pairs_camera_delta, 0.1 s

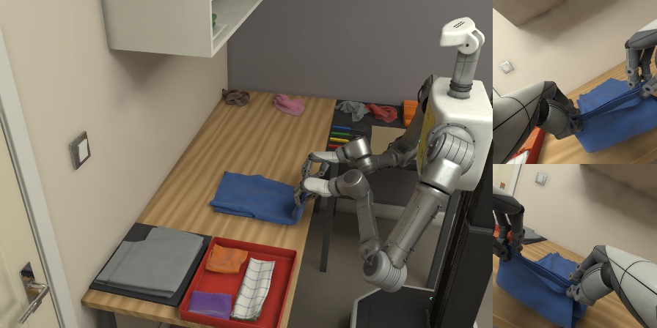R 240 58 1960, -46 81 37, -87 -48 -2, 0, tips 17 39 135, 26 54 136, 7 55 137, -11 52 132. L 203 130 1835, -36 62 69, 88 48 2, 0, tips 17 -41 135, 26 -56 136, 9 -58 137, -11 -51 132. Base. Camera 1195, 0 -85 -53

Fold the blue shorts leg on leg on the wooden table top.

R: position x=+3 y=+3 z=+1 rotation rx=+0.0 ry=+0.3 rz=-0.9 thumb thumb_x=+6 thumb_y=+45 thumb_z=-25 index index_x=-8 index_y=-26 index_z=-15 middle middle_x=-2 middle_y=-17 middle_z=-9 ring ring_x=+0 ring_y=+0 ring_z=+0 | L: position x=+1 y=+3 z=+1 rotation rx=+0.0 ry=+0.6 rz=-0.9 thumb thumb_x=+7 thumb_y=-45 thumb_z=-26 index index_x=-8 index_y=+27 index_z=-14 middle middle_x=-4 middle_y=+18 middle_z=-10 ring ring_x=+0 ring_y=-1 ring_z=+0 | base forward=+0 left=+0 turn_left=+0.0
